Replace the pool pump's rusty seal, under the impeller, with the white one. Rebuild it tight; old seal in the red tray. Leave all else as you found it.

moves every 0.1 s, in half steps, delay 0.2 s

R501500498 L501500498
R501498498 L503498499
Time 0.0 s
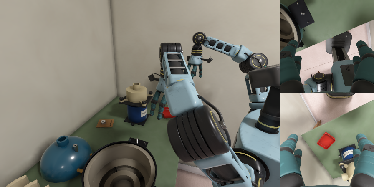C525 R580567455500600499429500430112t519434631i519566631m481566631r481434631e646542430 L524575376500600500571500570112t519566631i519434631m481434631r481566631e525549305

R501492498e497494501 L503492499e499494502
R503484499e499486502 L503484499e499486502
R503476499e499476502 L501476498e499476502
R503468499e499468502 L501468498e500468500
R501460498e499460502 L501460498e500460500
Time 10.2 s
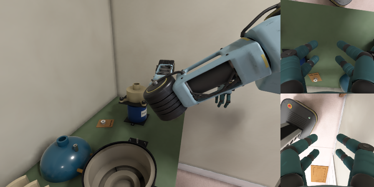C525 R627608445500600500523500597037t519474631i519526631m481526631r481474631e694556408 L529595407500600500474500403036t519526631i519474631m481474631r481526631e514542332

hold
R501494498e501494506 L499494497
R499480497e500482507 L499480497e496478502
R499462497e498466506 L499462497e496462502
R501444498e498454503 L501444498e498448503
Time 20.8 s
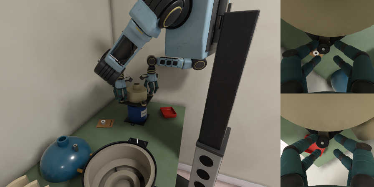C525 R521603488500600500450501586032t519473632i519521631m481521631r481479631e598548481 L467603458500600501550500414032t519521631i519473632m481479631r481521631e470536382

R458500454t500502500 L545498548i500502500
R431498474 L569498523i500501500
R451498509t500499500 L548498485
R494498542i500494499 L505500451t501495500
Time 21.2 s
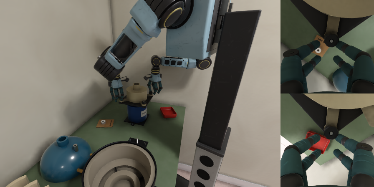C525 R526603485500600501450500587031t518479631i519526632m481521631r481479631e602548480 L463603461500600499550499414032t518526632i519479631m481479631r481521631e470533386

R546498544i500498500 L456498450
R571498522 L435498472t500499500
R551498488t500506499 L456500509
R508500455t500506499 L497498546t500501500i500507498
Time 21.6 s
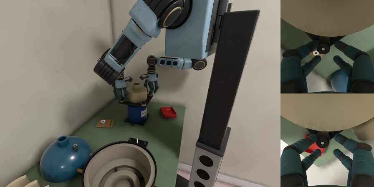C525 R521603488500600500450501586032t519473632i519521631m481521631r481479631e598548481 L467603458500600501550501414032t519521631i519473632m481479631r481521631e470535382

R457500453t500502500 L544498545i500502499
R431500474 L566498524
R453500510 L548500485t501494499
R494498542i500494499 L507500452e483508453
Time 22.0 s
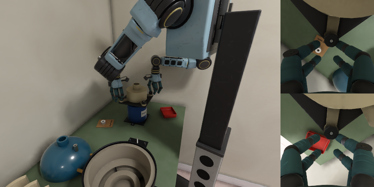C525 R526603485500600501450500587031t519479631i519526632m481521631r481479631e602548480 L463603461500600499550499414031t518527632i519479631m481479631r481521631e470534386

R546496544i500498499 L459498450
R570496521 L436498470t499500500
R551498488 L455500511
R507500457t499506499i500501500 L497500546t500501500i500508499
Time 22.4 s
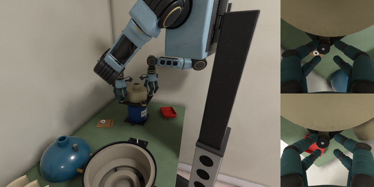C525 R521603488500600500450501586032t519473632i519521631m481521631r481479631e598548481 L467603458500600501550501414032t519521631i519473632m481479631r481521631e470535382

R458500454t500502500 L543498547i500503500
R431500474t501500500 L569498523i500501500
R453500510t500499500i500495500 L548498485t501494499
R494498542t500499500i500494499 L505500451t500494499
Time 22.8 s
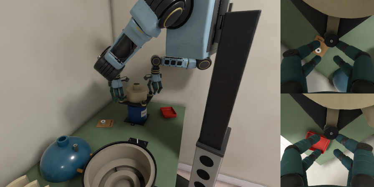C525 R526603485500600501450500587031t518479631i519526631m481521631r481479631e602548480 L463603461500600499550499414031t518527632i519479631m481479631r481521631e470533386

R546496544i500498500 L456498450t500498500
R571496522e567478517 L435498472
R551498488t499506499 L456500509t500501500
R508500455t499506499 L497498546i500507499
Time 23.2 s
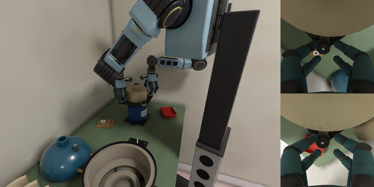C525 R521603488500600500450501586032t519473632i519521631m481521631r481479631e598548481 L467602458500600501550501414032t519520631i519473632m481479631r481521631e470535382

R458500454t500502500 L544498545i500502500
R431500474 L566498524
R451500509i500495499 L548498485e502510482
R494498542t500499500i500494499 L507500452t500495499e483506453
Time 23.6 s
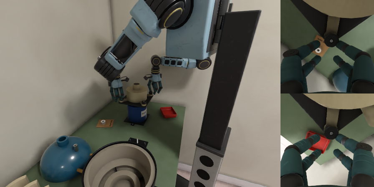C525 R526603485500600501450500587031t518479631i519526632m481521631r481479631e602548480 L463602461500600499550499414032t518527632i519479631m481479631r481521631e470534386

R546496544i500498500 L459500450t500498500
R571498522 L436500470
R551498488t499506499 L456500509t500501500
R509500456t500506499 L495498544t500501500i500507498
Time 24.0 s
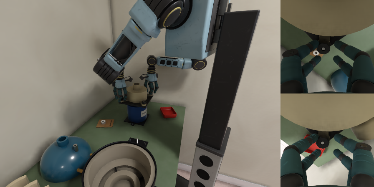C525 R521603488500600500450501586032t519473632i519521631m481521631r481479631e598548481 L467602458500600501550501414032t519521631i519473632m481479631r481521631e469535382

R468500460t500502499 L533496541i500503499
R450498482 L548498517i500501500
R457500493t500499500i500495499 L542498501t501495499
Ri500494498 Lt501494499
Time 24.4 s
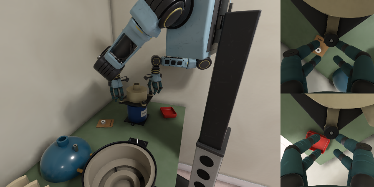C525 R526602485500600501450500587031t519479631i519526632m481521631r481479631e602548480 L463602460500600499550499414031t518526632i519479631m481479631r481521631e470533386

R491498499i500497499
Ri500499499 Lt500499500
hold
Ri500501500 Lt499501500
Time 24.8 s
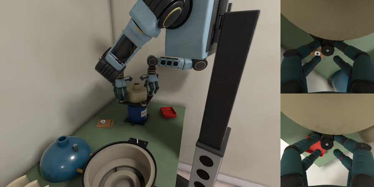C525 R520603484501600500450500587027t519478631i519521631m481521631r481479631e597549480 L468602461500600500550500414026t519521631i519479631m481479631r481521631e471535385

R503500509 L498500484
R507500530 L494500465t500501500
R525498538 L477500459
R554498528t500501500 L449500469
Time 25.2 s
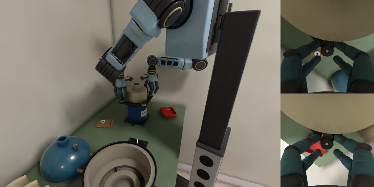C525 R521603485500600500450500586027t519478631i519521631m481521631r481479631e597549480 L468602461500600500551500414026t518521631i519479631m481479631r481521631e471535385

R557498501 L446500496
R526500467t499508498 L477500532i500509498
R480500449t500504499 L523498548i500504499
R440500461t500501500 L563498539
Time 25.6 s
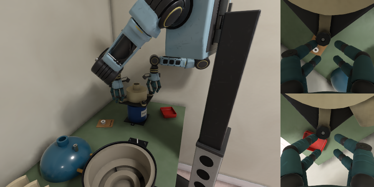C525 R526602489500600500450500586029t519476632i519522631m481521631r481479631e602547482 L462602456500600500551500414030t519522631i519475632m481479631r481521631e469534381

R439498491i500498500 L563498505
R472498529i500493499 L529498466t500494499
R520496546t500499500 L480500446e473502449
R563498536i500499500 L440498456t500499500
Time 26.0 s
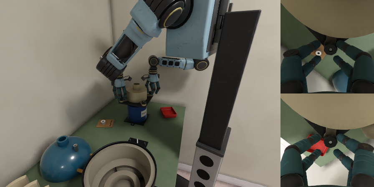C525 R521603484500600500450500587029t519479631i519525631m481521631r481479631e597549479 L468602462500600500550500414028t519524631i519479631m481479631r481521631e472534387

R565498506 L440500490i500502499
R530500469t499507499 L473500530i500507499
R481500452 L522498550i500504499
R438500460t500501500 L562498537i500501500
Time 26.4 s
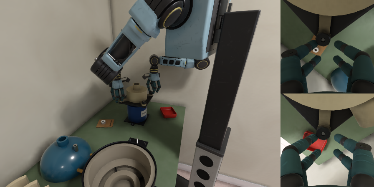C525 R526602489500600500450500587029t519476631i519521631m481521631r481479631e602547481 L462602456500600500551500414030t519521631i519476632m481479631r481521631e468534381

R437498490 L563498505
R472498529i500494499 L527500465t501494499
R522496547 L480500446
R564498537 L442498458
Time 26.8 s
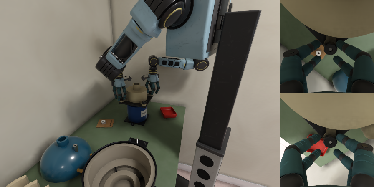C525 R521603483500600500450500587029t519479631i519524632m481521631r481479631e597549479 L468602462500600500550500414029t518523631i519479631m481479631r481521631e471534387

R565498506 L442498491
R531500470t499507499 L475498531t499500500i500508499
R481500452 L522498550i500504499
R438500460t500501500 L560498539
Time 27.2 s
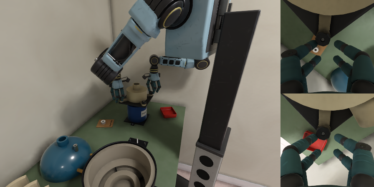C525 R526602489500600500450500587029t519476632i519521631m481521631r481479631e602547481 L463602456500600500551500414030t519521631i519475632m481479631r481521631e468534381

R437498490 L562498504
R472498529t500499500e469498518 L527500465t501494499
R522496547e519484526 L480500446
R564498537 L442498458t501500500i500499500
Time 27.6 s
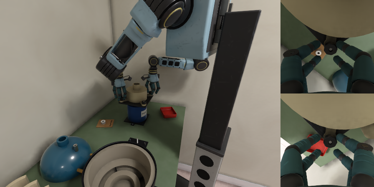C525 R521603484500600500450500587029t519479631i519524632m481521631r481479631e597549479 L468602462500600500550500414028t518523631i519479631m481479631r481521631e471534387

R566498505 L440500490
R531500467t499508498 L475500531i500508499
R479500451t500504499 L522498550i500504499
R440500461t500501500 L562498537i500502500e521500537
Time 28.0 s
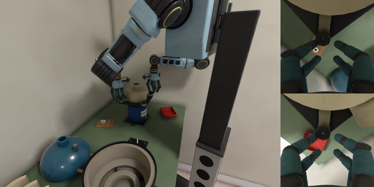C525 R526602489500600500450500587030t519476632i519521631m481521631r481479631e602547482 L462602456500600500551500414030t519521631i519475632m481479631r481521631e469534381

R436498492 L563498505
R472498529 L527500465t500494499
R520498546 L480500446
R564498534 L440498456t500499500
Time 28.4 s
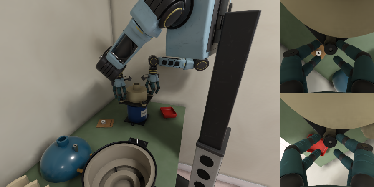C525 R521602484500600500450500587029t519479631i519524632m481521631r481479631e597549479 L468602462500600500550500414029t519524632i519479631m481479631r481521631e471534387

R566498505 L440498490
R531500470t499507498 L475500531i500508498
R481500452t500503499 L524498551i500504499
R438500463 L563498539i500501500
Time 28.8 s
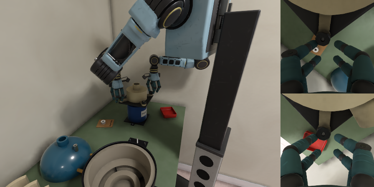C525 R526602489500600500450500587029t519476632i519521631m481521631r481479631e602547481 L462602456500600500551500414030t519521631i519475632m481479631r481521631e468534380

R437498490 L563498505
R472498529t500499500 L527500465t500494499
R521496545 L480500446
R564498537 L439498458
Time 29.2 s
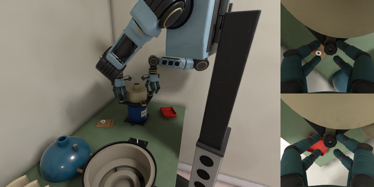C525 R521602484500600500450500587029t519479631i519524632m481521631r481479631e597549479 L468602462500600500550500414028t519523632i519479631m481479631r481521631e471534387

R566498505t499503500 L440498490t500501500
R531500470t499507499 L475498531t500501500i500508498
R481500452 L522498550i500504499
R438500460t500501500 L562498537e523500539
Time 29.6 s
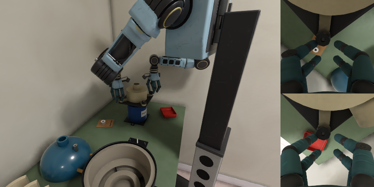C525 R526602489500600500450500587030t519476631i519521631m481521631r481479631e602547481 L462602456500600500550500414030t519521631i519475632m481479631r481521631e468534381

R437498490 L562498504t500497499e511508502
R472498529 L527500465t501493499e490510465
R522496547 L480500446t500497499
R564498537 L442498458
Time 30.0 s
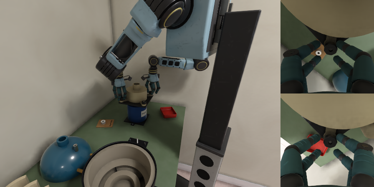C525 R521602483500600500450500587029t518479631i519524632m481521631r481479631e597549479 L468602462500600500550500414029t518524632i519479631m481479631r481521631e471534387

R566498505 L440498490t500501500i500502499
R531500470t499507499 L473500530i500508499
R481500452 L522498550i500504499
R437500461t500501500 L562500537
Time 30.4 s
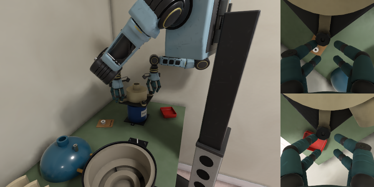C525 R526602489500600500450500587029t519476632i519521631m481521631r481479631e602547481 L462602456500600500551500414029t518521631i519475632m481479631r481521631e468534381

R437498490 L562498504
R472498529t500499500 L527500465t500494499
R523498546 L480498446i500499500
R564498537e561476520 L442498458t500499500
